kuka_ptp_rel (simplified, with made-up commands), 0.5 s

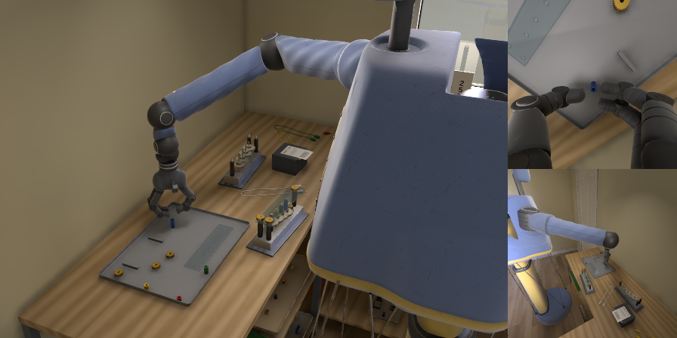R joints 79 41 -102 94 -71 -10 102, 755 -262 70, -1 0 -100, 77 64 -1, 21, tips 0 -23 159, 15 21 160, -15 20 160. Torso joints 846. Base. Camera -69 1045 1127, 32 -80 -50, -93 -38 1

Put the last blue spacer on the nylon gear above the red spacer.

PTP_REL {A1 -0.99, A2 -0.37, A3 0.00, A4 -0.99, A5 0.93, A6 -0.35, A7 -0.51}
GRIP(20.2)
SET_base({forward 0.0, left 0.0, turn_left 0.05})
